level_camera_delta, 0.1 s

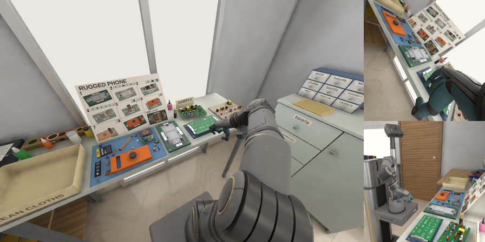R 167 409 388, 1 100 0, -73 0 69, 19, tips 14 16 91, 14 60 92, 5 36 63. Base. Camera 1351, 0 63 78, 100 0 0

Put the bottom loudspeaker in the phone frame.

R429503510499482501498t500500500i500499500m500500500 B500500500
